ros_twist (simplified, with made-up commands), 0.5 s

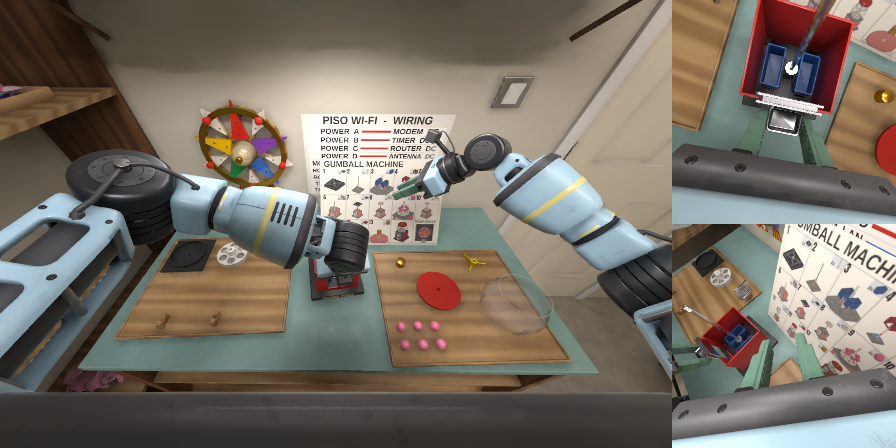R 612 -172 273, 35 63 -70, 87 -49 0, 29. L 443 -7 140, 37 6 -93, 15 -99 0, 39. Base. Head 0 44. Camera 120 0 628, 72 0 -70, 0 -100 0

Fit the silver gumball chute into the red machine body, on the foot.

right_twist: {linear: {x: 0.000, y: 0.000, z: 0.000}, angular: {x: 0.00, y: 0.00, z: 0.00}}
right_gripper: {position: 0.029}
left_twist: {linear: {x: -0.001, y: 0.000, z: -0.019}, angular: {x: 0.00, y: 0.00, z: 0.00}}
left_gripper: {position: 0.030}
cmd_vel: {linear: {x: 0.000, y: 0.000}, angular: {z: 0.000}}
head: {pan: 0.00, tilt: 0.00}
